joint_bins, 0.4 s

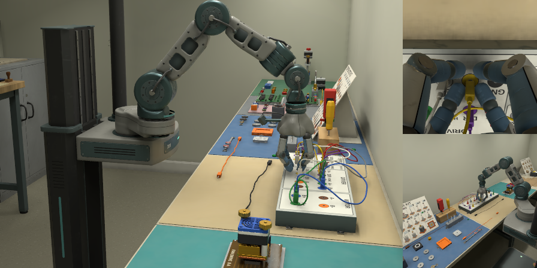R joints 49 -56 31 101 1 47 -39, 580 -80 68, 4 0 -100, 70 71 2, 23, tips 0 -21 157, 19 0 157, 0 22 157, -22 0 157. Torso joints 556. Base. Camera 618 -1551 525, -21 95 -24, 98 22 1

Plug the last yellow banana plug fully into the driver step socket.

118 141 130 107 128 153 125 48 128 128 128 128 128 128 128 128 128 128 128 128 128 128 128 128
